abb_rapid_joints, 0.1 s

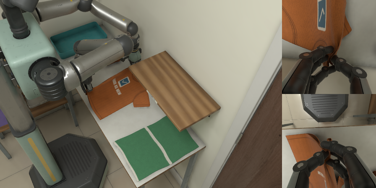R joints 91 -5 -118 118 -65 -12 119, 283 35 870, 0 0 -100, -3 100 0, 0, tips 0 -9 144, 23 -8 141, 0 9 148, -23 -4 144. L joints 89 4 -119 62 -63 13 63, 608 47 866, 0 -1 -100, -4 100 -1, 2, tips 0 12 144, 23 1 145, 0 -8 148, -23 13 140. Torso joints 798. Base. Camera -11 -1010 2130, 34 53 -78, 85 -53 1
T_ROB_R: MoveAbsJ [91.1,-4.8,-117.7,118.4,-64.9,-12.2,118.9], vmax, fine, tool0;
T_ROB_R: g_MoveTo 0.0;
T_ROB_R: Set_thumb [0.0,-8.8,143.9];
T_ROB_R: Set_index [23.0,-8.4,141.0];
T_ROB_R: Set_middle [0.0,8.9,148.0];
T_ROB_R: Set_ring [-23.0,-3.6,144.1];
T_ROB_L: MoveAbsJ [89.3,4.3,-118.9,62.4,-62.9,12.5,63.5], vmax, fine, tool0;
T_ROB_L: g_MoveTo 2.4;
T_ROB_L: Set_thumb [0.0,12.5,144.4];
T_ROB_L: Set_index [23.0,1.0,145.1];
T_ROB_L: Set_middle [0.0,-7.7,148.3];
T_ROB_L: Set_ring [-23.0,12.7,139.8];
Set_torso [797.9];
Set_base [0.0,0.0,0.0];

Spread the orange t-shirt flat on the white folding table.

T_ROB_R: MoveAbsJ [92.3,-4.5,-116.6,119.7,-65.6,-11.2,119.8], vmax, fine, tool0;
T_ROB_R: Set_thumb [0.0,13.5,130.5];
T_ROB_R: Set_index [23.0,-8.2,140.7];
T_ROB_R: Set_middle [0.0,-10.2,139.3];
T_ROB_R: Set_ring [-23.0,-11.2,139.4];
T_ROB_L: MoveAbsJ [90.5,4.7,-118.3,63.5,-64.0,12.7,64.0], vmax, fine, tool0;
T_ROB_L: g_MoveTo 0.0;
T_ROB_L: Set_thumb [0.0,-11.9,131.1];
T_ROB_L: Set_index [23.0,10.5,140.1];
T_ROB_L: Set_middle [0.0,11.7,139.5];
T_ROB_L: Set_ring [-23.0,12.8,139.9];
Set_base [0.0,0.1,0.0];
